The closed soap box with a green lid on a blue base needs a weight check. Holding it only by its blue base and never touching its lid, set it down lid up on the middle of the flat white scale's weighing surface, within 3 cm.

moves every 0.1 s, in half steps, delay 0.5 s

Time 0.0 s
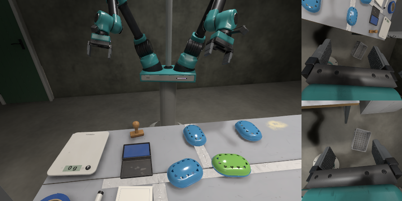C528 R428536452485586451403477489094 L573538420467577446411455491094

hold
L501502491504490507500
L503502476510474518500
L504504465514462525500
L507506460516454531500
L507508456519448534500
L509508453520444538500
L508508451521442540500
L508508451521442540500
L508510451519442540500
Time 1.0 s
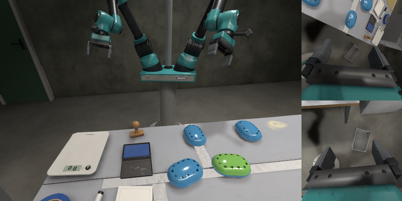C528 R428536452485586451403477489094 L574539414467576444426443464094

L509512453519444540500
L509512453519442542500
L507512454519442542500
L509514455519444542500
L507516456519444542500
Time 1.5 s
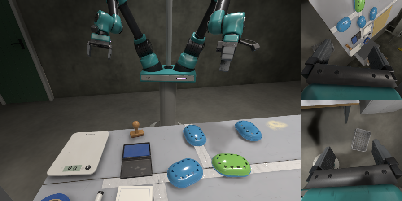C528 R428536452485586451403477489094 L576542401469576442481436426094

L508516458517444543500
L508516458518444545500
L508518458518444545500
L507518460519444542487
L507518460518446545500
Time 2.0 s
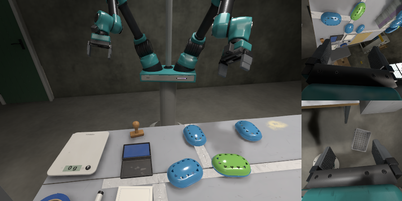C528 R428536452485586451403477489094 L578546388471575440547457423094

L507520460518446545476
L507520462518446545500
L505520463518446545480
L505522463519444547500
L506522465517446547482
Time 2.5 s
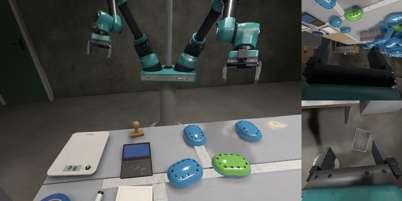C528 R428536452485586451403477489094 L580551377471573438590499457082

L508524466517446547500
L508524466517446547482
L506524465517448547500
L504526467517448547481
L505526469517448549500
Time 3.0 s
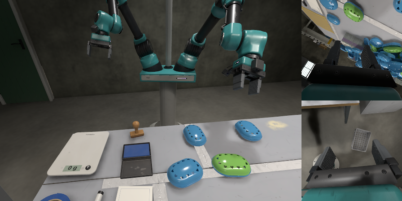C528 R428536451485586451403477489094 L581557367472572437589544510045

L505526469517448549482
L505530469517448549500
L505530469517448549500
L506530471517450549500
L504530474517450549500
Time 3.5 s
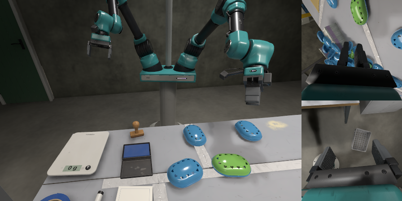C528 R428536452485586451403477489094 L583564357472570435544570556013

L504532474517450549500
L504534474515450550500
L505538475515452550500
L504538478515454550500
L502538480516458545500
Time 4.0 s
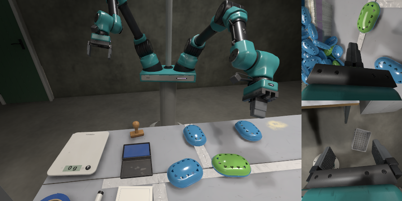C528 R428536452485586451403477489094 L584572349471568433478563574000

L503538482514464538500
L502540487510470532500
L501542491506478525500
L503530495504488513500
L501514497502494506500
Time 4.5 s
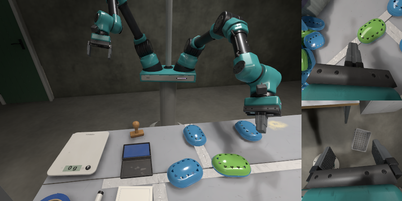C528 R428536451485586451403477489094 L585581343471566431428533561000

hold
hold
L499502498
L496508487499496504500
L492516473499490509500
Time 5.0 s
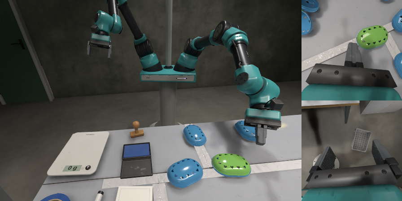C528 R428536452485586451403477489094 L585591340470564429411509545000

L489526464497486511500
L488530460496484514500
L486534462497484516500
L487536466496484514500
L490536474497486511500
